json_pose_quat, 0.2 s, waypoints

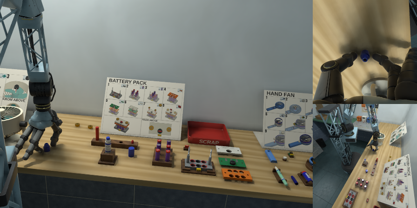R 446 -183 27, 1 0 -100, -67 74 0, 43, tips 0 -34 176, 30 122 159, 0 32 178, -30 124 157. Camera -703 -319 654, 89 -29 -35, -28 -96 6
{"arm": {"position": [0.446, -0.183, 0.027], "rotation": [0.004, -0.357, 0.934, 0.000], "gripper": 0.043, "thumb": [0.000, -0.034, 0.176], "index": [0.030, 0.122, 0.159], "middle": [0.000, 0.032, 0.178], "ring": [-0.030, 0.124, 0.157]}}

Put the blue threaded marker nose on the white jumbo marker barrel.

{"arm": {"position": [0.446, -0.183, 0.028], "rotation": [0.004, -0.357, 0.934, -0.001], "gripper": 0.042, "thumb": [0.000, -0.032, 0.176], "index": [0.030, 0.125, 0.156], "middle": [0.000, 0.030, 0.178]}}
